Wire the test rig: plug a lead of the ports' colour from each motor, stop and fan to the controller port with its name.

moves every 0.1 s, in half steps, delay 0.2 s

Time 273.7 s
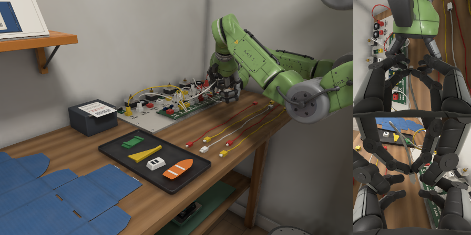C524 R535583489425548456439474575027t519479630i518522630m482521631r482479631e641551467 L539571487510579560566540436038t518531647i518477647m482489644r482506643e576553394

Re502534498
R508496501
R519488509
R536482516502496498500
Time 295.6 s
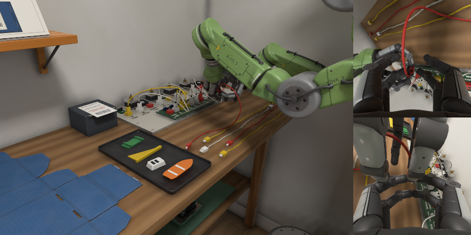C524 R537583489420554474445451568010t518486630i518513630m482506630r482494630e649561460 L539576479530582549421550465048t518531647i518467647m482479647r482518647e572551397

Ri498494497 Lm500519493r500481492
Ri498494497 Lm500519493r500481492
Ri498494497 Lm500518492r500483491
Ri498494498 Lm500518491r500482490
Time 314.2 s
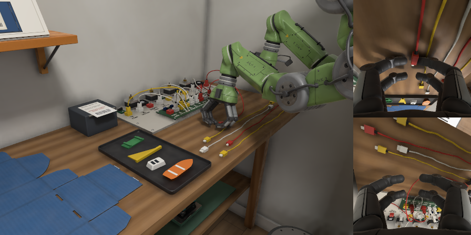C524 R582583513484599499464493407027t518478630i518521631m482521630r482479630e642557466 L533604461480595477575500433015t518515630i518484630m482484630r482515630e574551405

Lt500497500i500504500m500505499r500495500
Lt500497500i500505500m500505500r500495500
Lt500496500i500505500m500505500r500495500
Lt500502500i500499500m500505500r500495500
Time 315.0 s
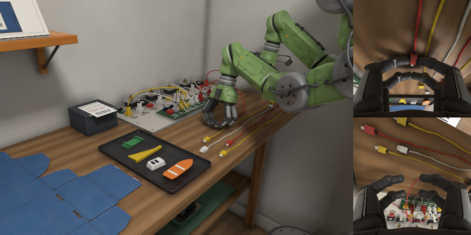C524 R582583512484599499464493407027t518478630i518521631m482521630r482479630e642557466 L533604461480595477575500434009t518514630i518489630m482493633r482505633e574551405

Lt500496499i500505498m500507495r500493495
Lt500493498i500509496m500511492r500489492
Lt500492496i500511494m500514490r500486490
Lt500494497i500509495m500512492r500488492
Lt500496498i500508496m500511494r500489494
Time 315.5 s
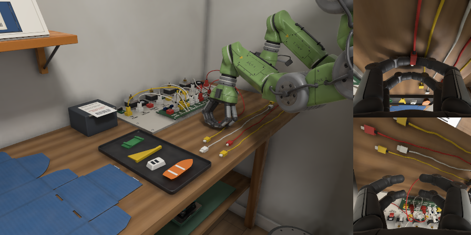C524 R583583512484599499464493407027t518478630i518521631m482521630r482479630e642557466 L533604461480595477575500434005t518511630i518490630m482494631r482505631e574551405

Lt500498499i500504498m500507496r500493496
hold
Rt500502506i500492503m500492503r500508503
hold
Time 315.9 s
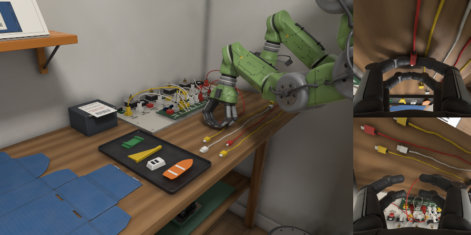C524 R583583512484599499464493407027t518478630i518521631m482521630r482479630e642557466 L533604461480595477575500434006t518511630i518490630m482494632r482505632e574551405

Rt500502505i500492503m500492503r500508503
Rt500500503i500495503m500493503r500509502
Ri500498504m500496504r500507503
Rt500499502i500500504m500499504r500504503
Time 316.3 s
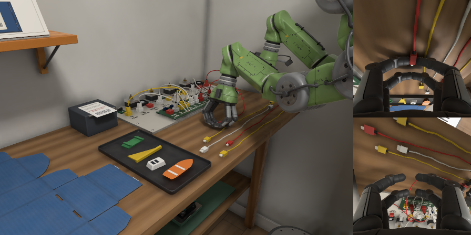C524 R583583512484599499464493407017t518480637i518513635m482512635r482488635e642557466 L533604461480595477575500434006t518511630i518489630m482494632r482505632e574551405

Rt500499502i500503505m500503505r500500504
Rt500499502i500504505m500505505r500497505
Rt500499502i500505505m500505505r500496505
Rt500499501i500505504m500506504r500495504
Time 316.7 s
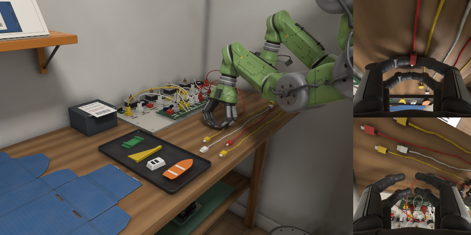C524 R583583512484599499464493407020t518479640i518516641m482514641r482490640e642557466 L533604461480595477575500434006t518511630i518490630m482494632r482505632e574551405

Rt500496503i500506504m500506504r500495504
Rt500490506r500495504
hold
R500498498500502502500 L500498498
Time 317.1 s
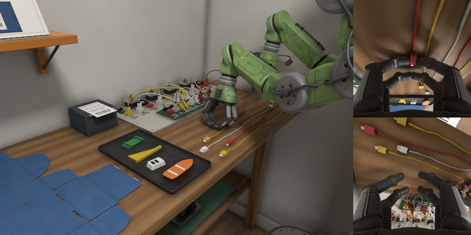C524 R583583512484599499464493407032t518474644i518522646m482520646r482484645e642557466 L533604461480595477575500434006t518511630i518490630m482494632r482505632e574551405

R495494495496510501500 L500488498
R489486490490520502500 L500474498502500500500
R482478485483534504500e500458500 L502444500509500495500e500494498
R477474480479544505500 L501418504518500491500
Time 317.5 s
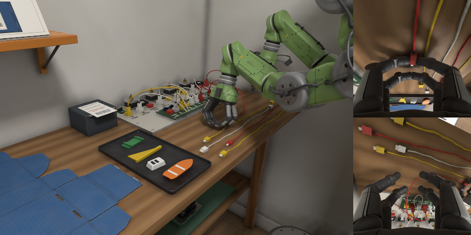C524 R581581512482598496457489410038t518469647i518523647m482521646r482482647e642555466 L533601461480595477575500434006t518511630i518489630m482494632r482505632e574550404

R473472480477550505500 L502402510526500488500i500505498m500508496
R473472480477550507500 L504402513533500483500t500496498i500506497m500509494r500491494
R471470479477550507500 L505418523542500478500i500507497m500510494r500490494
R471470477475550506500e495486505 L508446529546502475500t500495497i500508496m500511493r500489493
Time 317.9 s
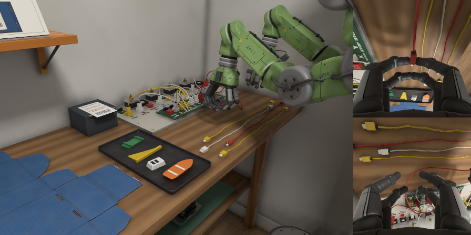C524 R576576508476596488431475432038t518469647i518523647m482521646r482482647e641547467 L534583464488599494575505434006t518511630i518489630m482494632r482505631e574544402

R473470478475550506500e495496505 L509474536551502473500t500494497i500509495m500512492r500488492e498504490
R473470480477550505500 L510492540551500473500t500493496i500510494m500513491r500487491
R473470480477550505500 L512502542550500475500
R475472478475550506500 L512510542550500475500i500511494m500514491r500486491
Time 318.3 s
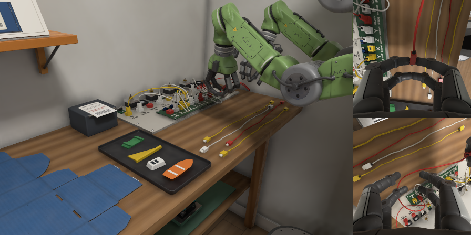C524 R570570504468593482415464463038t518469647i518523647m482521646r482482647e641545467 L536576471505597524576512436005t518511630i518490630m482494631r482505631e574544398

R475472478475550506500 L513516545552502476500
R473470478477550507500 L513522547553502474500
R473472480477548507500 L513528548553500474500
R473474478475548506500e505496495 L513532547550500475500e510554487
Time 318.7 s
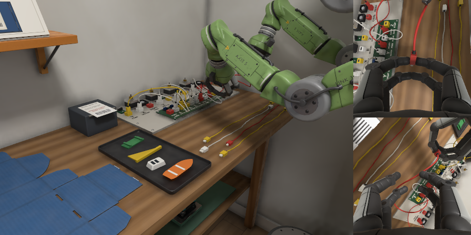C524 R564564499458588480410457503038t518469647i518523647m482521646r482482647e642543466 L539577482522579557578521441005t518511630i518490630m482494631r482505631e575551394

R469478475475550506500 L512528538541500480500
R467484475477548505500 L510522528530500486500
R467500477485534504500 L506512515517500493500t501494497i500509495m500512493r500488493
R471516479491518503500 Lt501495498i500508496m500511494r500489494
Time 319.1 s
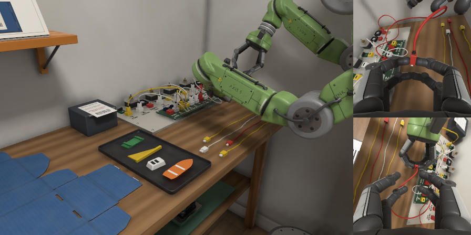C524 R556559494446583482421459546038t518469647i518523647m482521646r482482647e644542464 L542583492534551579582525449005t518511630i518490630m482494631r482505631e577561391

R478520485 Lt500498499i500505498m500508496r500492496
R485516490
R493510495
hold
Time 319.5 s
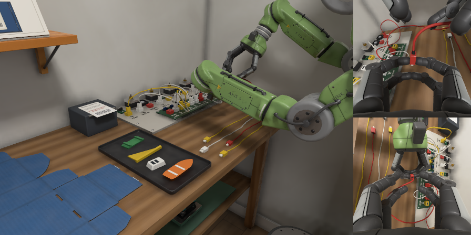C524 R550563491444581484426460553038t518469647i518523647m482521646r482482647e644544464 L542583493534548581582526450006t518511630i518490630m482494632r482505632e577562391

hold
hold
hold
hold
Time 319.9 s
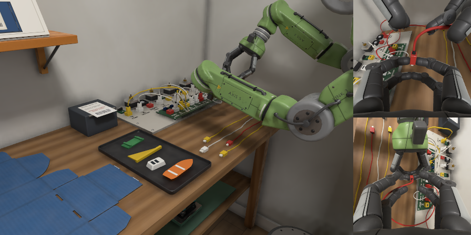C524 R550563491444581484426460553038t518469647i518523647m482521646r482482647e644545464 L542583493534548581582526450006t518512630i518490630m482494632r482505632e577562391

R504500501 L502500500
hold
hold
L502498498
hold
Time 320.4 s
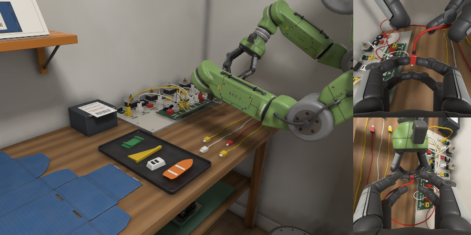C524 R550563491444581484426460553038t518469647i518523647m482521646r482482647e644545464 L542583493534548581582526450006t518512630i518490630m482494632r482505632e577562391

R500500498e505492497 Le502486498
R499506496499500506500e509502495 Le502484498
R495514493498500510500e511520492 Le500488500
R491524491498500514500
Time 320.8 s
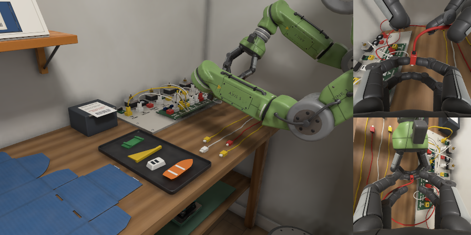C524 R550563491444581484426459553038t518469647i518523647m482521646r482482647e645544463 L542583493534548581582526449006t518512630i518490630m482494632r482505632e577560391

R487524490498500514500
R485524490498500510500
R485518490499500506500
R489514492
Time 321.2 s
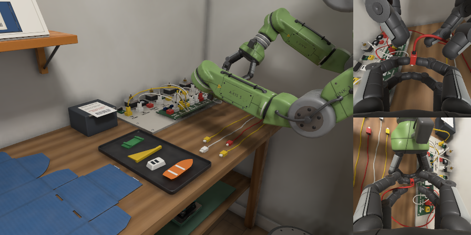C524 R548568490437576482430454554038t518469647i518523647m482521646r482482647e647549461 L542583493534548581582526450006t518512630i518490630m482494632r482505632e577559391

R493508495
R497502495
Lt500496498i500506497m500509495r500491495
R500500498 Lt500495498i500507496m500510494r500490494
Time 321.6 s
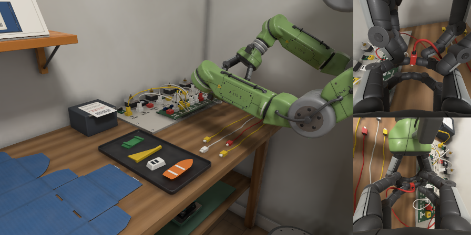C524 R545571489436575482430453554038t518469647i518523647m482521646r482482647e647550462 L542584493534548581582526449006t518512630i518490630m482494632r482505632e577560391

Lt500494497i500508495m500511493r500489493
Rm500491500r500509500 L502498500i500510494m500513492r500487492
Rm500482494r500519492 Lt500493496i500511494m500514491r500486491
Rm500481493r500519492
Rm500483492r500517491
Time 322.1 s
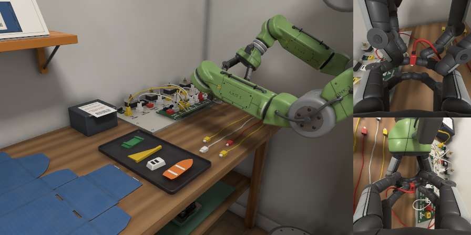C524 R545571488436575482430453554037t518469647i518523647m482517646r482487646e647550462 L542583493534548581582526449005t518511630i518490630m482494632r482505632e577560391

Rm500482491r500518490
hold
hold
hold
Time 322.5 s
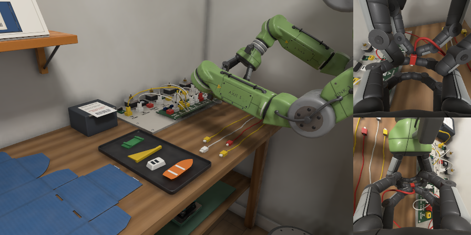C524 R545571488436575482430453554036t518470647i518523647m482511644r482494643e647550462 L542583493534548581582526449005t518511630i518489630m482494632r482505632e577560391

hold
hold
hold
hold
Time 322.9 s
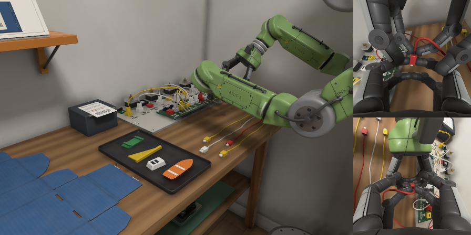C524 R545571488436575482430453554036t518470647i518523647m482511644r482494643e647550462 L542583493534548581582526450005t518511630i518489630m482494632r482505632e577560391

Lt500494497m500513492r500487492
Lt500497498i500506497m500507496r500493496
Lt500501500i500501500m500501500r500499500
Li500499500m500499500r500501500
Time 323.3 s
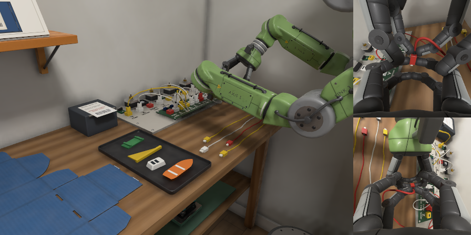C524 R545571488436575482430453554036t518470647i518523647m482510644r482494643e647550462 L542583493534548581582526450005t518511630i518489630m482494632r482505632e577560391

Lt500502500i500499500m500498500r500502500
Lt500502499i500498499m500498499r500502499
Lt500503499i500497499m500497499r500503499
Lt500510500i500491499m500489499r500513499
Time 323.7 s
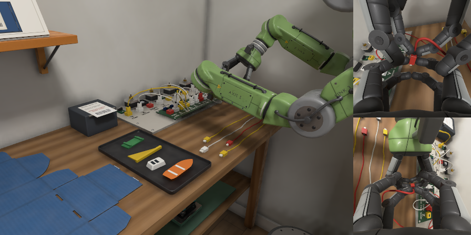C524 R545571488436575482430453554037t518470647i518523647m482510644r482494643e647550462 L542583493534548581582526449011t518513630i518487631m482491632r482507632e577560391

Lt500513501i500488500m500488499r500514499
Lt501509501i500492500
Lt501501501i500499501r500505500
Lt500496500
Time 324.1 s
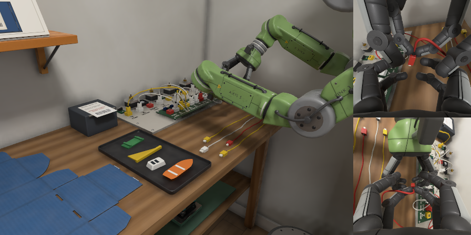C524 R545571488436574482430453554038t518469647i518523647m482510644r482494643e647550462 L542583493534548581582526449031t518524630i518477630m482482631r482518631e577560391

Lt500496500
hold
Li500501500
L497494491
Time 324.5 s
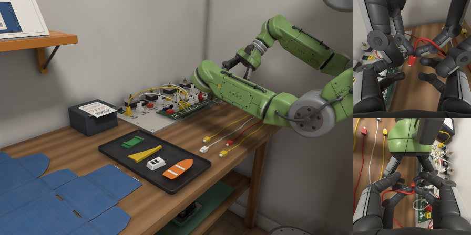C524 R545571488436574482430453554038t518469647i518523647m482510644r482494643e647550462 L542583493534548581582526450027t518521631i518478631m482479631r482521631e577560391

L493486479
L490480458498504502500
L492480436493512505500
R493494505500500498500 L499490427488526510500
R481492519501502494500 L511504431483538516500
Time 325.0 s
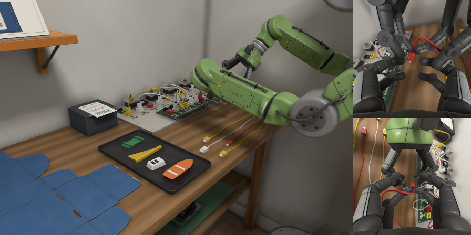C524 R545571488436574482430453554038t518469647i518523647m482510644r482494643e647550462 L540581487535550579581526448027t519521631i518479631m482479631r482521631e578558390

R463486533499504492500e442494534 L518520436479546519500e480490513
R446480546500506488500 L520524438477548521500
R439476557500506484500 L517522440476548523500
R442476564500506484500 L511518443478548523500
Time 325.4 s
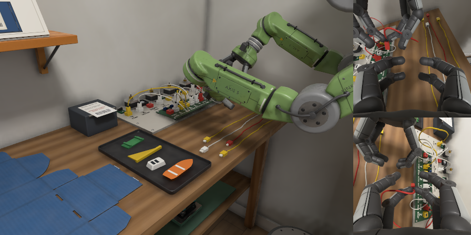C524 R539569493439577483429456555038t518469647i518523647m482510644r482494643e636549468 L543583472547563562561527426026t519521631i518479631m482479630r482521631e576556391

R457482570500508484500 L500518445482548526500
R472488579500508484500 L487514450484550528500e484462514
R485498585500508484500e443468552 L477510454488550528500
R497504589500508484500 L468506459492548529500
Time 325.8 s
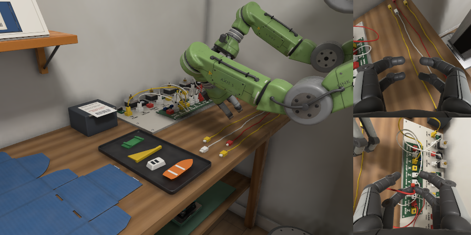C524 R528565508448584485427466559038t518469647i518523647m482510644r482494643e620539479 L543588460551579535528523407026t519521631i518479631m482479630r482521631e573550394

R503510589500508484500 L463508464493546529500
R503504589502508484500 L458500469495546532500
R503506587502508484500 L462498470499546532500
R503506589502506484500 L470494469501548531500
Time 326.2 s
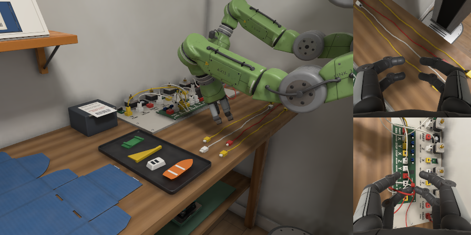C524 R527566524457589486426474562038t518469647i518523647m482510644r482494643e612535488 L537589452543589517495521402026t519521631i518479631m482479630r482521631e571545395

R501506587500506484500 L478490472504546529500
R501506587500508484500 L481488481508546529500
R501516583502508486500 L481486489512546528500e516520490
R501532575502506488500 L480484497514546528500
